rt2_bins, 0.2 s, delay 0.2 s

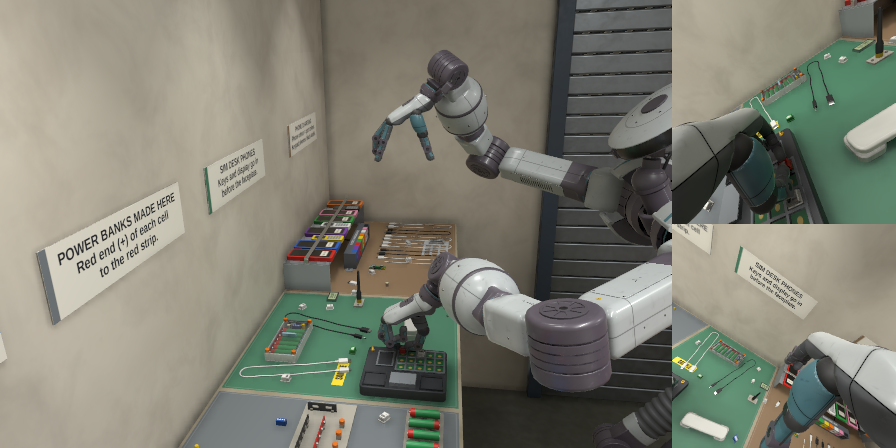R 722 -151 485, 0 0 -100, 100 0 0, 119, tips 21 -14 152, 30 130 154, 6 130 155. L 704 136 40, -1 0 -100, -100 -6 1, 0, tips 24 -43 133, 27 -72 135, 9 -55 79. Base. Camera 599 1330 773, 20 -93 -31, -98 -20 -4

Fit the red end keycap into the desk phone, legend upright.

0 128 128 128 128 128 128 0 128 128 128 128 128 128 128 128 128 128 128 127 128 128 128 255 128 128 128 128 128 128 128 128 128 128 128 128
